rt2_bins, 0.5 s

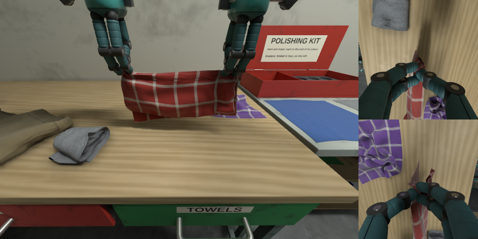R 499 -115 992, 8 0 -100, -100 0 -8, 0, tips 0 -9 144, 12 5 145, -12 3 146. L 501 122 997, 9 1 -100, 100 0 9, 0, tips 0 5 145, 12 -8 147, -12 -4 143. Base. Head 0 33. Camera 197 0 1054, 84 0 -54, 0 -100 0

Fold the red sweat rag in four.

0 136 129 115 128 122 128 255 128 128 128 128 128 128 128 128 128 137 128 114 128 122 139 255 128 128 128 128 128 128 128 128 128 128 128 128 128 128
